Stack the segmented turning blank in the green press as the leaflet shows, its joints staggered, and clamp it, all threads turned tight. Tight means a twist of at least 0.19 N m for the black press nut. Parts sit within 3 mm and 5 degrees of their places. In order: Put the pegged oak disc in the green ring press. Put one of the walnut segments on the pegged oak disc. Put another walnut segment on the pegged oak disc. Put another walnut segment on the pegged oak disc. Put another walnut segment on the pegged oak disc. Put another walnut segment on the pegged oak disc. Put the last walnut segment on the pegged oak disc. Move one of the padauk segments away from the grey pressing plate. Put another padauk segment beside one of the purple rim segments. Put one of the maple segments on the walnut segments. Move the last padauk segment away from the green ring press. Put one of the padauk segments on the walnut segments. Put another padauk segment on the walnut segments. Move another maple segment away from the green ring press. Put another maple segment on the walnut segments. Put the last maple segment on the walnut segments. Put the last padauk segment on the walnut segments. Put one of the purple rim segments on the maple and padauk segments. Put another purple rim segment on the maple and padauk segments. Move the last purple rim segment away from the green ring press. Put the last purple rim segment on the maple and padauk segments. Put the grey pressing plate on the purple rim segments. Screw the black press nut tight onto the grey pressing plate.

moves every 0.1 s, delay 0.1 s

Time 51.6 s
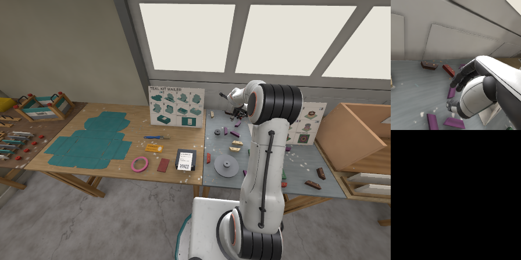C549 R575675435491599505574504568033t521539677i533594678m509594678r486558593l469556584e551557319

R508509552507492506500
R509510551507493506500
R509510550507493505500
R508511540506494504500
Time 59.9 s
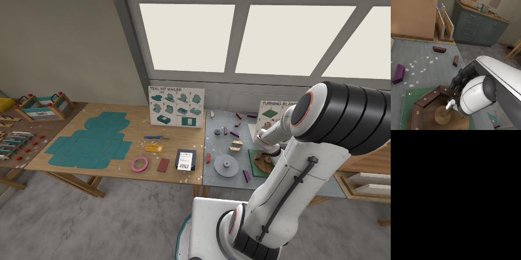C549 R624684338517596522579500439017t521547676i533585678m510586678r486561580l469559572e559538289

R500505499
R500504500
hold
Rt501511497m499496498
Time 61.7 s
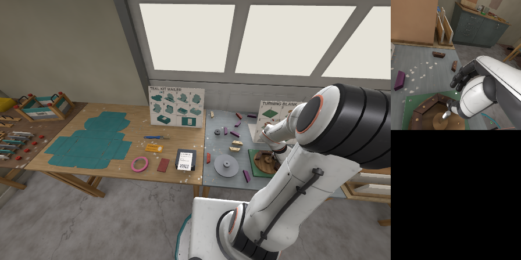C549 R630673338514597520581500441033t521539676i533594678m509594678r486557589l469556579e557535281

R550499499492493506500r500500503l501500502
R551504499492492505500r500500503l501500502
R551506498492492505500r500500503l501500502
R552506498492492504500l500500503
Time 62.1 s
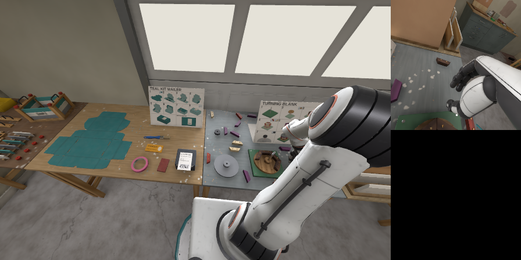C549 R650674336502600509587502450033t521539676i533594678m509594678r486557593l470556582e568539285

R552506499492492504500
R551506499492493504500
R551507499491493503500
R550507499491492503500
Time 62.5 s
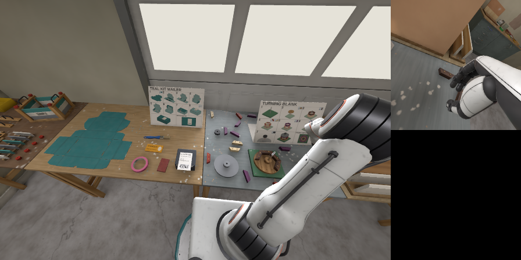C549 R672677335494600495592504460033t521539676i533594678m509594678r486557594l469556584e582548292

R550508499491492502500
R547508499492492502500
R537511500494494501500
R524511499496496500500
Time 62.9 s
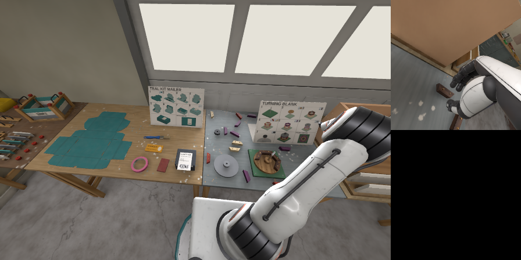C549 R692681334489598482595505470033t521539676i533594678m509594678r486557594l469556584e595561297

R510507500
hold
hold
hold
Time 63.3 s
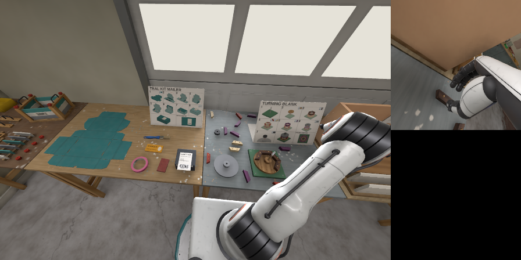C549 R695683334490598480596504472033t521539676i533594678m509594678r486557594l469556584e597563298

hold
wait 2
R498499500
hold
hold
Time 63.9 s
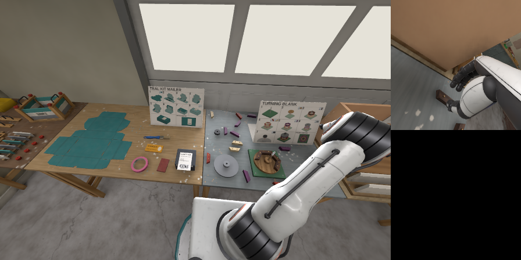C549 R694684334491598481596504472033t521539676i533594678m509594678r486557594l469556584e597563298

hold
R495509499
R492519499500499499500
R494523500
R498519500
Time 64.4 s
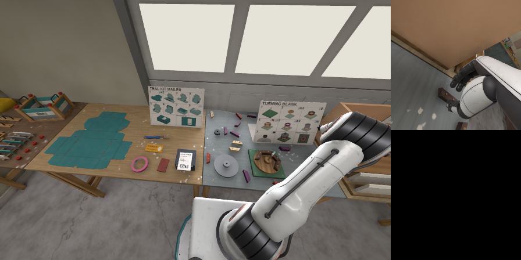C549 R693689334491598480596503472033t521539676i533594678m509594678r486557594l469556584e598565299

R499514499
R499508499
R499503500
hold
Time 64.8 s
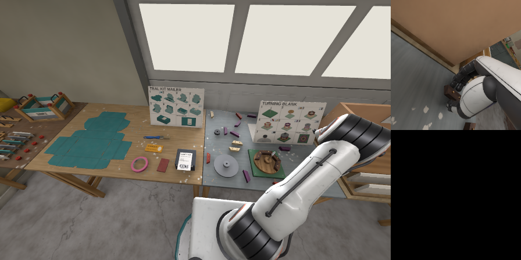C549 R693695334492598481596503472033t521539676i533593678m509594678r486557594l469556584e599567300

Ri501500500
R498501499
Rt500502500i501498500m500497500
Rt500507500i500493500m500492500
R498500500t500501500i499500500m499500500
Rt501505499i499497499m499498499r500500498l501500499
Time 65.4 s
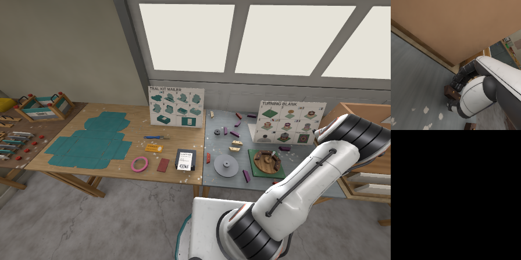C549 R693695334492598481596502472024t521543676i534589678m509589678r486557594l469556584e599567300

Rt501511497i499495498m500495498r500500496l501501496
Rt502515497i500492499m500492498r500500496
R499499499t501509498i500495499m500496499r500500496l501501496
Rt500506499r500500496l501501497
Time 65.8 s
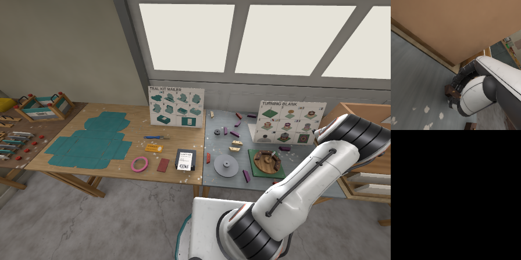C549 R693695334492598481596503473017t522548675i533587677m509588677r486557590l470557581e599567300

R499497499t500507498r500500496l500501497
R497484498500501500500m500496498r500501496l500500497
R493470496500504500500t501510497i499495499m500495498r500501496l500501497
R481464491500513500500t501511497i499494499m500494498r499501496l500501497
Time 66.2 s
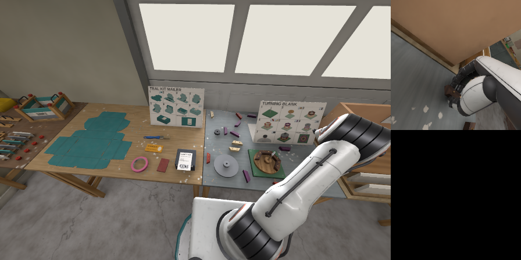C549 R692691334491598481596503471018t522548676i533587677m509587677r486558585l470558576e597564299

R469469485500522500500r499501496l500501497
R459479481500529500500r499501497l500501497
R454489478500534501500t501512497i499493498m499494498r500502498
R451495477499535502500
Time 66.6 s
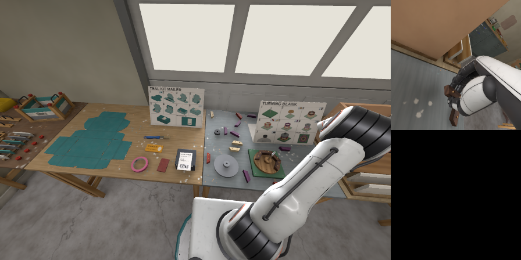C549 R678680328487598486580502440017t522548676i533587678m509587677r486559580l469560573e590556297

R451496477499535502500
R451496477498535502500
R451496478498535502500
R452496485499535502500
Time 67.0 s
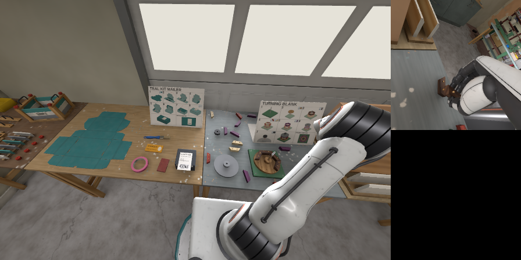C549 R658678319482598494540502408017t522548676i533587678m509587677r486560579l469560572e587552295

R453496492499535502500
R454496503499535502500
R454496514499536503500
R455496521499535503500
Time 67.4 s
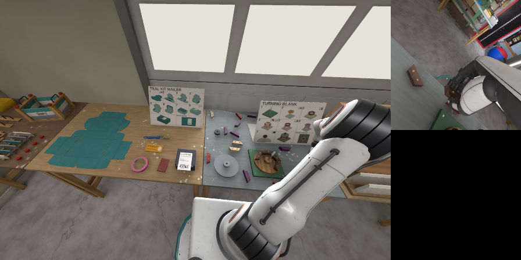C549 R638676318482598504489502401017t522548676i533587678m509587677r486560579l469560572e585551294

R454497525500535503500
R455496526500534502500
R455495526500534502500
R454495527501535502500
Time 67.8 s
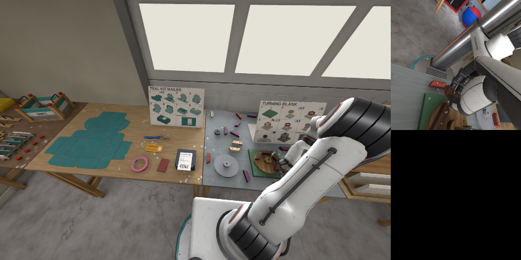C549 R619675329486598512440501420017t522548676i533587678m509587677r486560579l469560572e582549294

R456497525502533502500
R465501520502527502500
R475504514502519502500
R487503507502510502500
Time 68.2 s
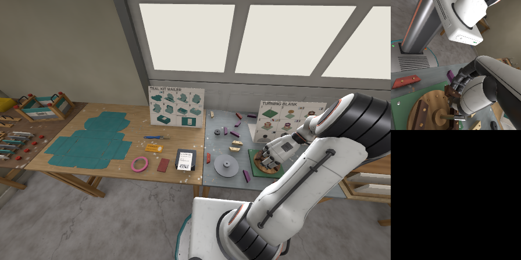C549 R603675339492598517412501452017t522548676i533587678m508587677r486560579l469560572e578546291

R496501501
hold
R500500499501500501500
hold
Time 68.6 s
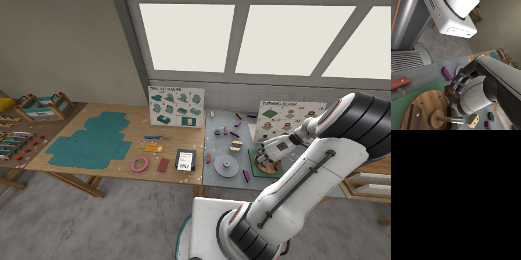C549 R601676341492598519410500457017t522548676i533587678m508587677r486560579l469560572e578545291

R500499500
R502503499500501500500
R505510498501502498500
R506514498501503498500
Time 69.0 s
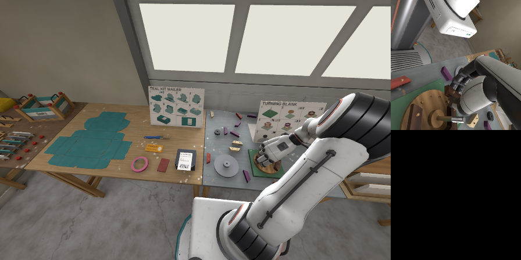C549 R602677340492598519409500458017t522548676i533587678m508587677r486560579l469560572e579546291

R503513499501502499500
R502510500
R501506500
R501504500
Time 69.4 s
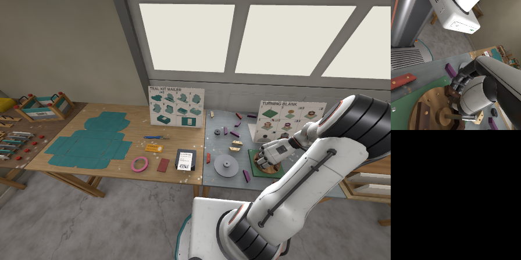C549 R603683340493598520408502460017t522548676i533587678m508587677r486560579l469560572e581548293

R500503500
R500504500
R499505500
R499505499
